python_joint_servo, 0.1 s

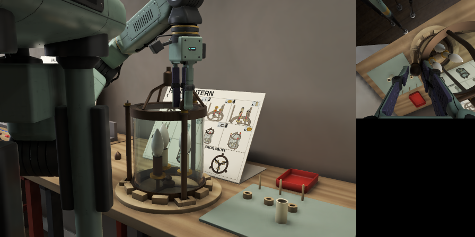R joints -5 112 48 113 50 115 116, 392 -268 273, 0 0 -100, 88 48 0, 31. Torso joints 609. Base. Camera -378 -348 367, 98 12 -18, 12 -99 0
arm.servo_j([-0.096, 1.956, 0.836, 1.969, 0.868, 2.013, 2.024])
arm.gripper.move(0.031)
torso.move(0.609)
base.move(0.000, 0.000, 0.000)

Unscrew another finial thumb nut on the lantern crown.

arm.servo_j([-0.085, 1.942, 0.828, 1.970, 0.874, 2.025, 2.527])
